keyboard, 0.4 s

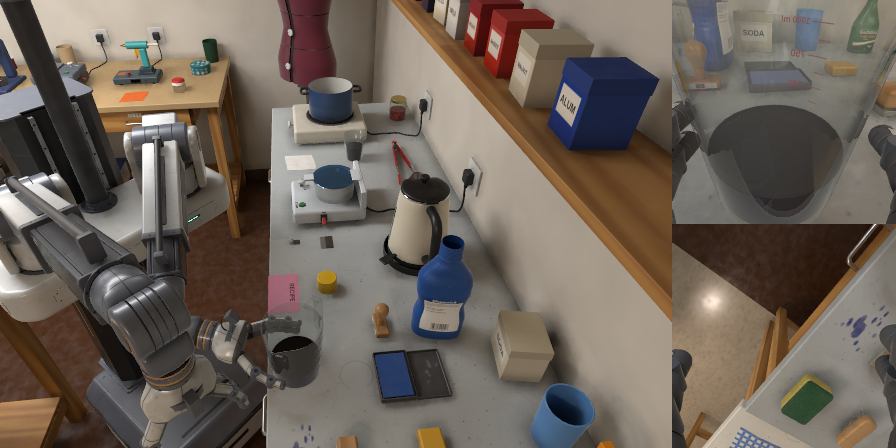R -204 623 312, 0 100 0, 70 0 72, 126, tips 0 -75 146, 12 74 147, -12 74 147. L -106 768 542, 97 18 -14, -14 -1 -99, 121, tips 0 69 146, 12 -68 147, -12 -68 147. Camera 826, 0 62 78, 100 1 0

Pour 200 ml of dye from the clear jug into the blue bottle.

L> d11 f2 s2 x9 thumb 0 -3 0 middle 0 5 0
